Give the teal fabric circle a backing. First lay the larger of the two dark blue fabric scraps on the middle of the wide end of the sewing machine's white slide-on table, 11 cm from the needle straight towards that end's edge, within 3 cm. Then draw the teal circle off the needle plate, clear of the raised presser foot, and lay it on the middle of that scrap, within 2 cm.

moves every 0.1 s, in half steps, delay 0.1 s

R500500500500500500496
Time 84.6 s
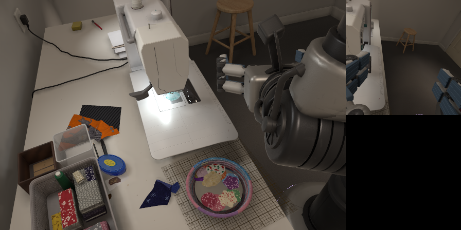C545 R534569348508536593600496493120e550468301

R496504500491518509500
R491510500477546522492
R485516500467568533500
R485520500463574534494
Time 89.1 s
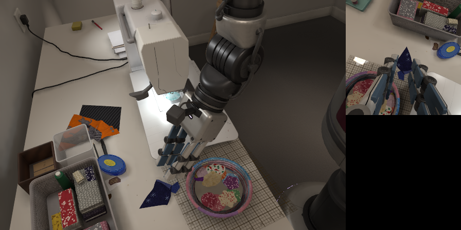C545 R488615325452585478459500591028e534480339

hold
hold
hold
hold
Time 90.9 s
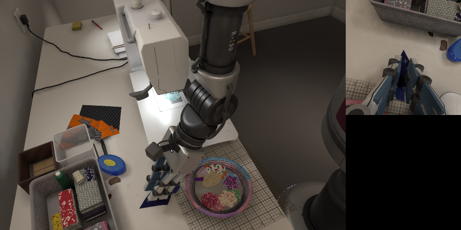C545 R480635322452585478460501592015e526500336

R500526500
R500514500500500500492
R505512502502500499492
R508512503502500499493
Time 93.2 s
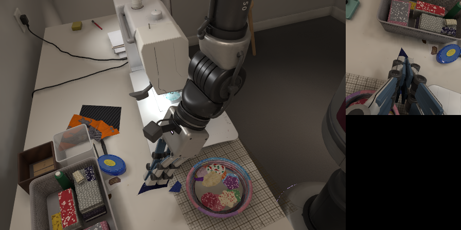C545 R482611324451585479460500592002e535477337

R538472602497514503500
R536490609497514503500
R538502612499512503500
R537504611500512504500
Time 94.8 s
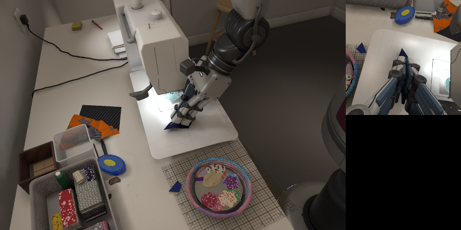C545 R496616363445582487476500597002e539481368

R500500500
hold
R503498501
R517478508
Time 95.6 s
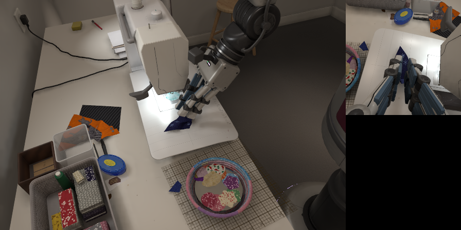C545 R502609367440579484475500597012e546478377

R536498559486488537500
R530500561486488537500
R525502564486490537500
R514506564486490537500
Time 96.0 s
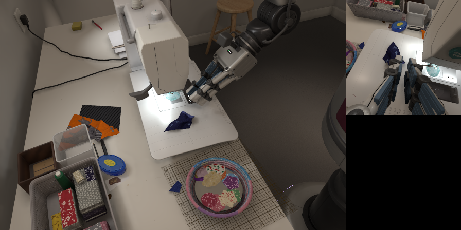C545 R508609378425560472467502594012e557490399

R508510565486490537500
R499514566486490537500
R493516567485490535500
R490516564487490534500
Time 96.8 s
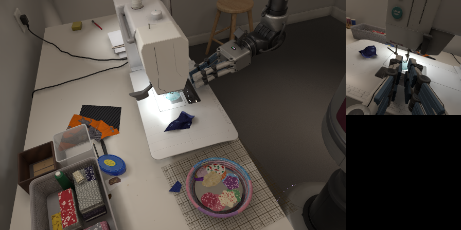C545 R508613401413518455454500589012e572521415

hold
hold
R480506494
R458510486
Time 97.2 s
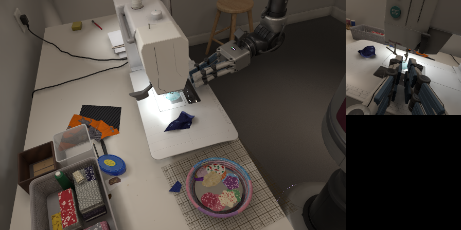C545 R508613401412518455455500589012e571521415

R447512480
R450510481
R459508483
R467508484
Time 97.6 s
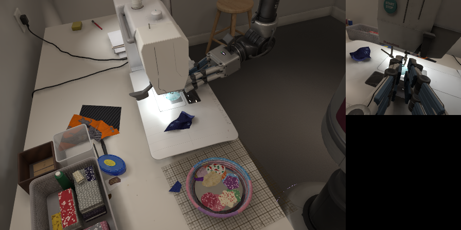C545 R498615397412518455455500589012e564524410

R478506490
R489504494
R497506499
R500510500
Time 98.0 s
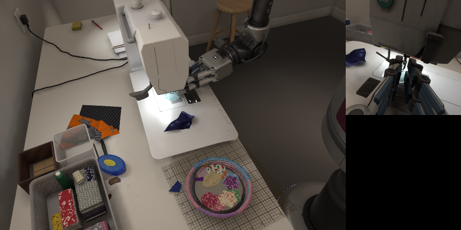C545 R494617395412518455455500589012e561525409

R503508503
R511508506
R519506509
R526506513
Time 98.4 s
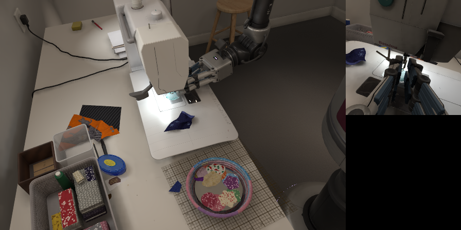C545 R496617396412517455455500589012e563526409

R528506514
R529506515501500497494
R528506514501500497494
R526506513501500497494
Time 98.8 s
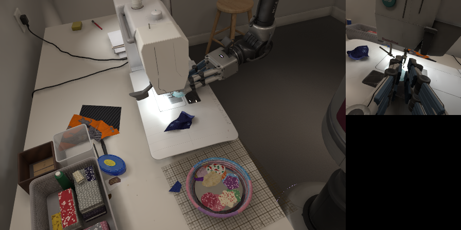C545 R500617399412517456455500589010e567526412

R517506508
R508506503501500497495
hold
hold
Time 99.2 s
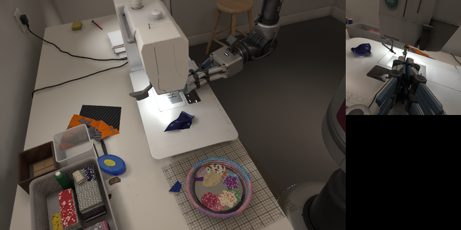C545 R503617400412517456455500589001e568526413

hold
hold
R511488491503502492500
R522472477505506487500
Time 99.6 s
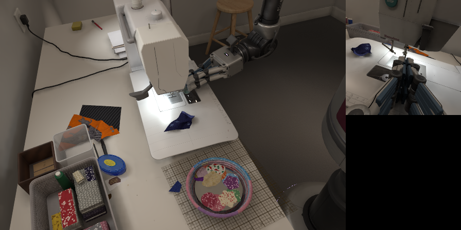C545 R503617400412518456455500589001e568524413

R529464458507510481500
R528472441509512476500
R525480429509514472500
R522482422510514469500
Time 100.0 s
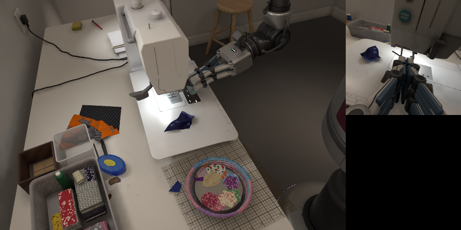C545 R508611389413534465463501593001e565507410

R511482418509516467500
R494484419511516466500
R470488424512516464500
R451494430513516466500
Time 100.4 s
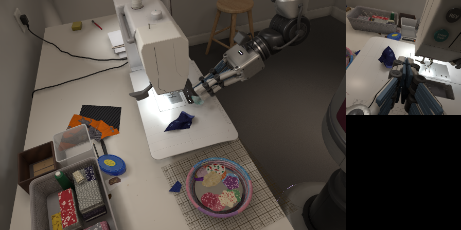C545 R509608376419553476473502596001e552490395

R439504444510516469500
R442516456508514474500
R462530474504510485500
R484538490
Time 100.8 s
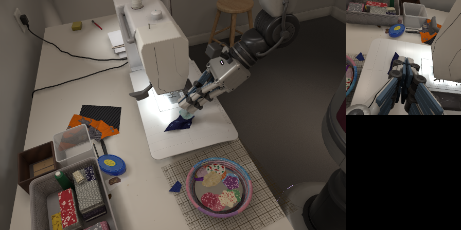C545 R498609365429569487482500598001e541483373

R500530500
hold
hold
hold
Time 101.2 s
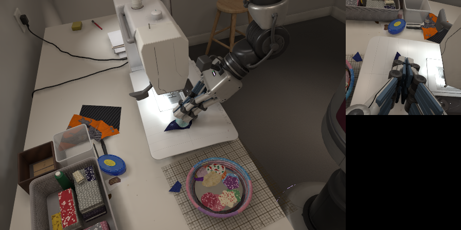C545 R497614364430570488484500599001e539487374

R500500500
hold
R500500500500500500511
R500500500
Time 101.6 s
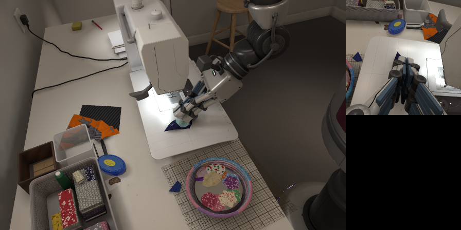C545 R497614364430570488484500599002e539487374

hold
hold
R500498500500500500505
R509476500
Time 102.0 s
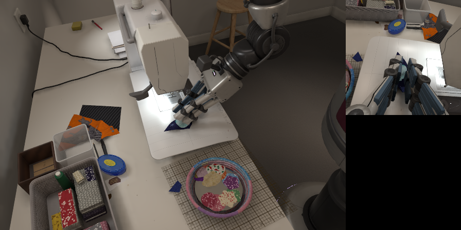C545 R497614364430570488484500599013e539487374

R521454497500500500514
R531444495
R531454490500500500521
R528462489
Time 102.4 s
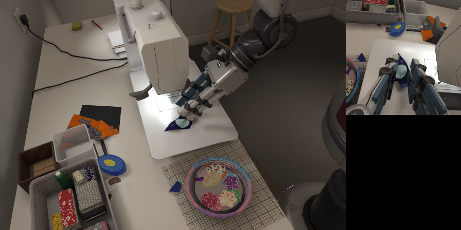C545 R501606364430570489484500599032e543478373

R527466488500500500518
R529468487
R529468487500500500521
R529468487
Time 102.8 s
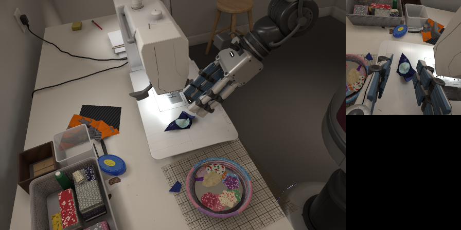C545 R508598361430570489484500599060e547471372

R527468488
R518480492
R507492497
hold
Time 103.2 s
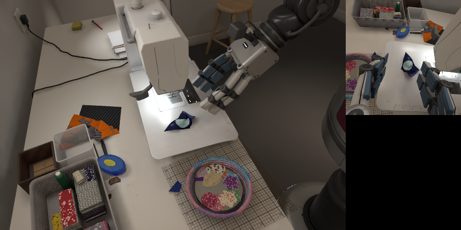C545 R512594359430570489484500599066e549467370

hold
hold
hold
hold
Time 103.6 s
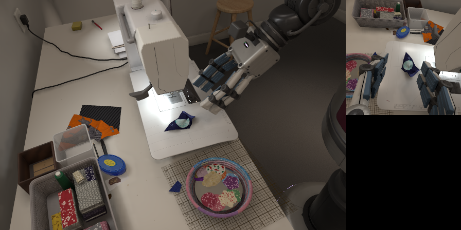C545 R512594359430570489484500599066e549467370

hold
hold
hold
hold
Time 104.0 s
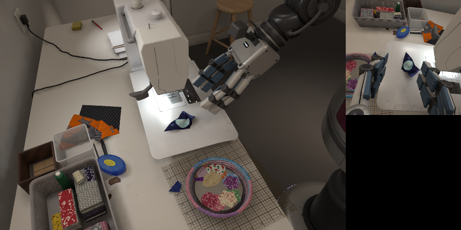C545 R512594359430570489484500599066e549467371

done
